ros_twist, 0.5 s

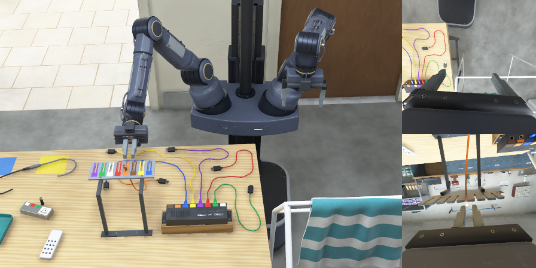R 663 -368 217, 99 10 -5, -10 99 0, 15. L 493 195 321, 0 0 -100, 0 100 0, 110. Base. Camera 1966 28 1390, -77 -9 -63, -9 100 -3

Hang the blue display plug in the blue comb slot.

right_twist: {linear: {x: -0.033, y: 0.129, z: -0.050}, angular: {x: -0.07, y: 0.68, z: -0.01}}
right_gripper: {position: 0.015}
left_twist: {linear: {x: 0.000, y: 0.000, z: 0.000}, angular: {x: 0.00, y: 0.00, z: 0.00}}
left_gripper: {position: 0.110}
cmd_vel: {linear: {x: 0.000, y: 0.000}, angular: {z: 0.000}}
